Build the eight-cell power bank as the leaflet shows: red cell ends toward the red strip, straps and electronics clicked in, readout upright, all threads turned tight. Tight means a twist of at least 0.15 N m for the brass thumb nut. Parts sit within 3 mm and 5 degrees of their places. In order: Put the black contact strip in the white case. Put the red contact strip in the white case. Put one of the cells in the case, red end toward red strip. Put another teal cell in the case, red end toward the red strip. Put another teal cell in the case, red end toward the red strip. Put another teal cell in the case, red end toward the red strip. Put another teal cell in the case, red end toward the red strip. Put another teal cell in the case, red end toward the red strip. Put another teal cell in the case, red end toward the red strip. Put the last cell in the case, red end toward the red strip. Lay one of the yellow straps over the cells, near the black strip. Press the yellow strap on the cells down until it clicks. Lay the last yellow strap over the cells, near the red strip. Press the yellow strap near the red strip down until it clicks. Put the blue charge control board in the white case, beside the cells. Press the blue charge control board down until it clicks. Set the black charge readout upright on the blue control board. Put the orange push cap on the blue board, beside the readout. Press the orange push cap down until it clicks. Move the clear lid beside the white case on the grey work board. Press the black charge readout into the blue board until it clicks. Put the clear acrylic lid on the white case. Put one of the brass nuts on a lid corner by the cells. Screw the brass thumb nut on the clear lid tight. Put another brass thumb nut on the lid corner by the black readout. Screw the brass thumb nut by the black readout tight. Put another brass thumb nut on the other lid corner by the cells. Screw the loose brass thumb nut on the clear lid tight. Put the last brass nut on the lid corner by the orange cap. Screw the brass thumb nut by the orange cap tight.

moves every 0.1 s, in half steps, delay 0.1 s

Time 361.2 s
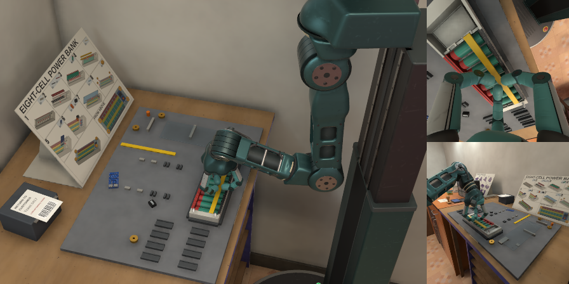C543 R502806526500600500523500403010t500486637i512507637m489506637e568770508

Rt500505500i495497500m505497500
Rt500505500i495497500m504498499
Rt500505500i495497500
Rt500501499i498499498
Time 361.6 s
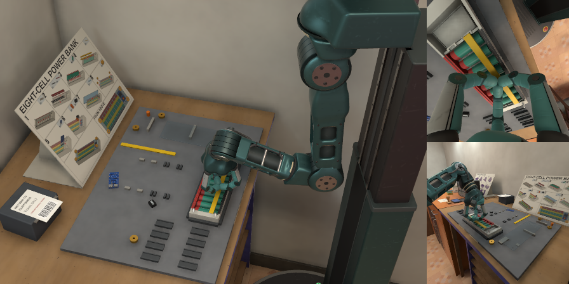C543 R502806526500600500523500403000t500491637i508504637m494504638e568770508

R500504500t500503498i496498497m506497496
R500514500i496497496
R500522500
R498522500t500503498
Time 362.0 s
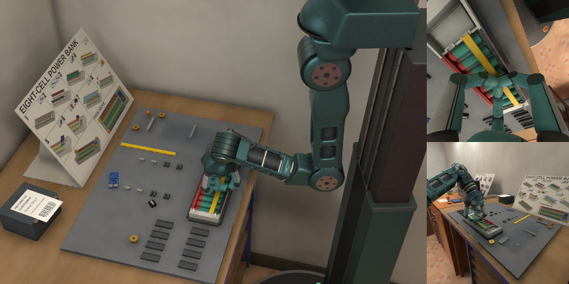C543 R502808526500600500523500403000t500492637i507504637m494503638e568770508

R500522500
R500528500t500507496i490494493m510494493
R500530500t500512492i484491488m516491487
Rt500513491i482490486m518490485
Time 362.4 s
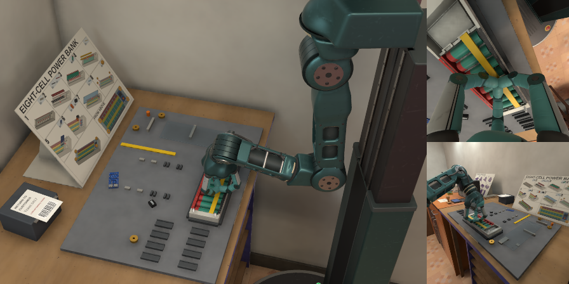C543 R501809526498600500523500403000t500493635i507504635m495503635e569770508

R500528502501500496500t500512492m518490486
Ri483490487
hold
R502516500t500509494i485492489m515491488
R502494500t500499498i496498496m503498496
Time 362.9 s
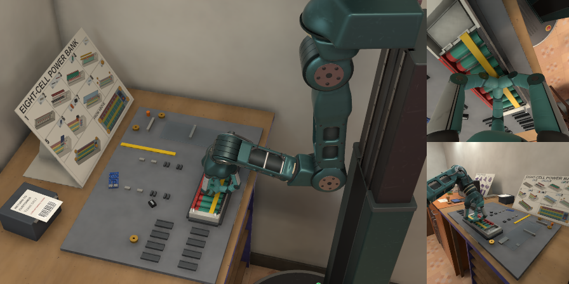C543 R501809526498600500523501403000t500493634i507504635m495503635e569770508

R500474502t500488501i509505500m490506500
R498454502t500484502i514508501m485509501
R502458498
R504478499i508505502
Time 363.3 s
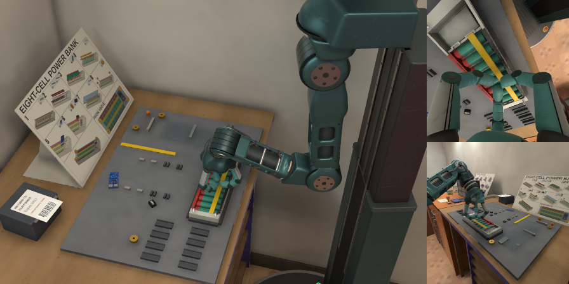C543 R501803526500600500523500403019t500481636i515509635m485508635e567770508

hold
Rt500499500
hold
hold
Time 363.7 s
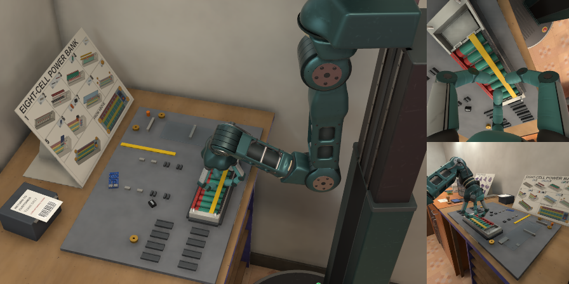C543 R502801526500600500523500403030t500477637i520511636m480512636e566770508

hold
R500490498e498490500
R500474500e498474500
R498458500e498460500
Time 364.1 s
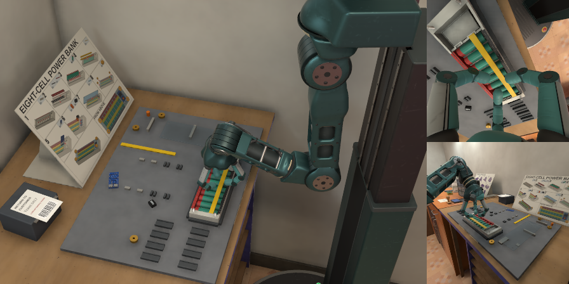C543 R502800526500600500523500403030t500476637i520511636m480512636e566770508

R500450500e496456499
R500448500e496458499
R500454500e498458500
R500468500e504456501
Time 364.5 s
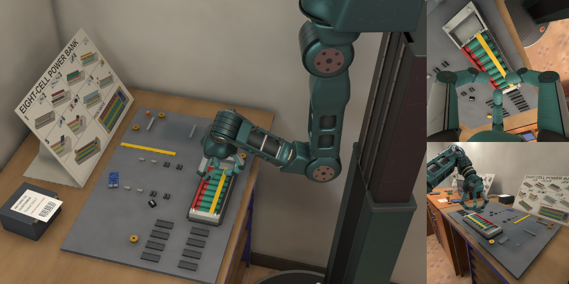C543 R501789526500600500523500403030t500476637i520511636m480512636e565761508

R500486500e506470499
hold
hold
hold
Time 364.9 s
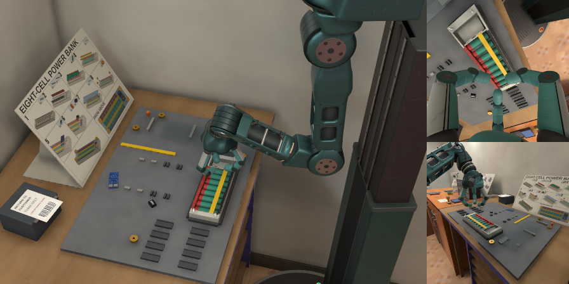C543 R502787526500600500523500403030t500476637i520511636m480512636e566755508

hold
R481506517500516500500
R459512538500532500500
R437518558500546500500
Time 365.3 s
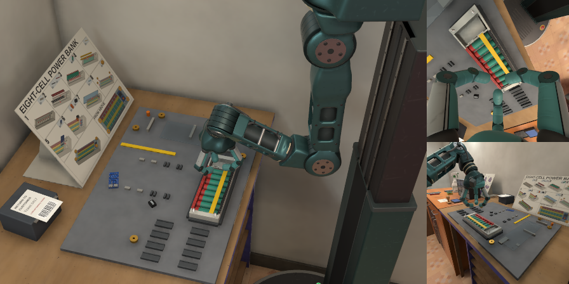C543 R499787528500600500516500401030t500476637i520511636m480512636e564756508

R425524570500556500500
R418526579500562500500
R416524579500564500500
R414522577502564500500
